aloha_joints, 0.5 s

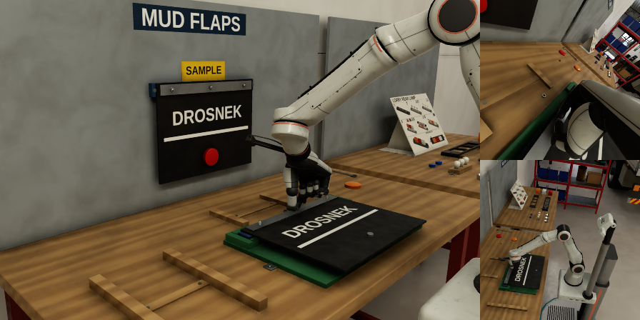R joints -8 21 109 -64 65 96, 619 -47 44, 2 1 -100, 25 -97 0, 0, tips 24 50 155, 26 78 157, 9 62 99, -14 58 88, -30 57 80. Torso joints 508. Base. Camera -71 893 460, 68 -70 -23, -71 -70 1
[-0.148, 0.363, 1.894, -1.118, 1.130, 1.673, 0.00, 0.024, 0.050, 0.155, 0.026, 0.078, 0.157, 0.009, 0.062, 0.099, -0.014, 0.058, 0.088, -0.030, 0.057, 0.080, 0.508, 0.000, 0.000, 0.000]

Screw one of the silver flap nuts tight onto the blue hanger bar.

[-0.093, 0.713, 1.338, -1.014, 1.979, 1.947, 0.00, 0.025, 0.058, 0.151, 0.027, 0.072, 0.154, 0.009, 0.063, 0.094, -0.014, 0.059, 0.084, -0.030, 0.057, 0.077, 0.508, 0.000, 0.000, 0.000]
